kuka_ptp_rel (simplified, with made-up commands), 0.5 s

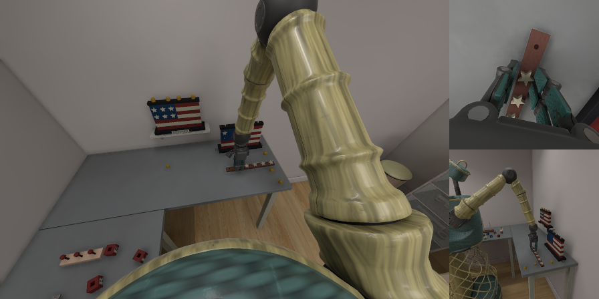R joints 128 -1 0 110 1 -18 -90, 683 -217 34, -1 0 -100, 100 -2 -1, 31. Torso joints 674. Base. Head -12 44. Camera 131 -17 726, 71 -15 -69, -20 -98 0

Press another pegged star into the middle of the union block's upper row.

PTP_REL {A1 0.11, A2 0.06, A3 -0.01, A4 0.05, A5 -0.02, A6 -0.06, A7 -0.03}
GRIP(0.4)
